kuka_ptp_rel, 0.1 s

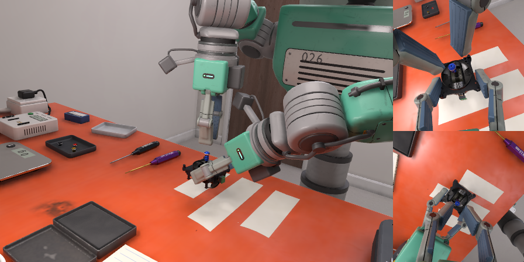R joints 128 5 44 85 -43 -61 120, 540 -78 129, 0 0 -100, -93 -36 0, 20. L joints 92 18 75 82 -45 -39 -57, 541 -64 65, -7 -75 -65, -100 10 0, 58. Torso joints 285. Base. Camera 961 223 310, -75 -58 -32, -63 77 7

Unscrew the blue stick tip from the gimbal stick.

R: PTP_REL {A1 -0.54, A2 -0.31, A3 -0.34, A4 -0.01, A5 -0.17, A6 0.70, A7 0.12}
L: GRIP(48.7)
